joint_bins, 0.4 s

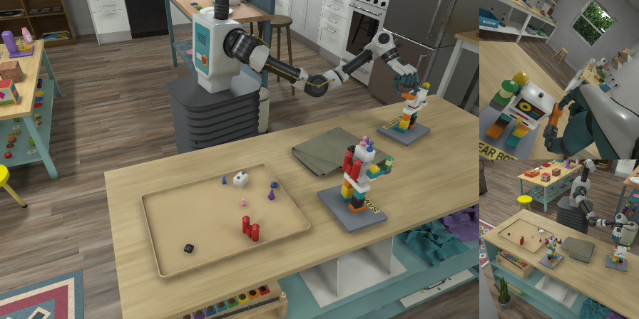R joints 58 33 68 -24 -97 54, 530 -621 210, 2 -23 -97, 9 -97 24, 39, tips 15 11 124, 15 87 125, 7 45 63, -10 43 56, -22 42 51. Torso joints 262. Base. Camera -698 -1320 833, 41 67 -62, 85 -53 -1

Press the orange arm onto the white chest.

125 128 126 129 132 132 64 127 128 128 128 128 128 128 128 128 128 128 128 128 128 128 128 128 128 128
